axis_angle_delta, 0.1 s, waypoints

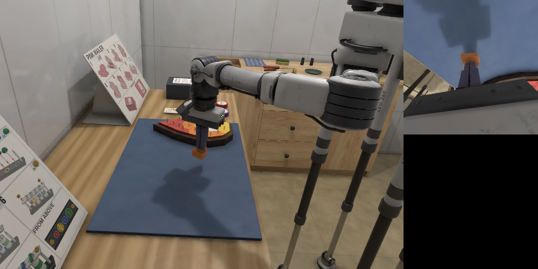R 653 -112 91, 0 -1 -100, 64 -77 0, 1. Base. Camera 967 584 531, -36 -80 -47, -92 39 5

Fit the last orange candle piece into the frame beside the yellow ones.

position: -3.9 -5.3 1.8; rotation: 0.00 0.03 1.00 15.2; gripper: 0.0
base: 0.0 0.0 0.0
